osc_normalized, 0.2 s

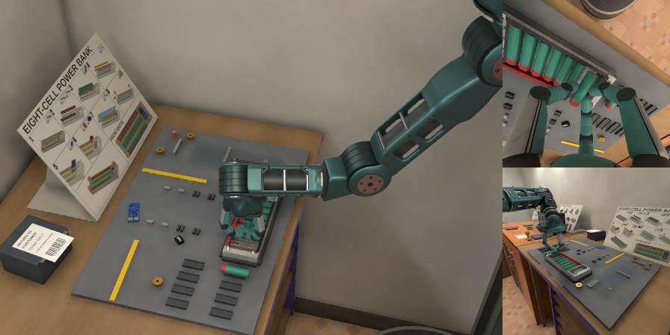R 515 124 69, 0 0 -100, -5 100 0, 16, tips 0 -22 153, 11 6 149, -11 7 149. Base. Camera 167 1124 1267, 23 -69 -68, -95 -31 0

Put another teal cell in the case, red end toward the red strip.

[-0.002, -0.001, -0.024, 0.000, 0.000, 0.000, 0.99, 0.000, 0.000, 0.000, 0.000, 0.000, 0.000, 0.000, 0.000, 0.000, 0.000, 0.000, 0.000]
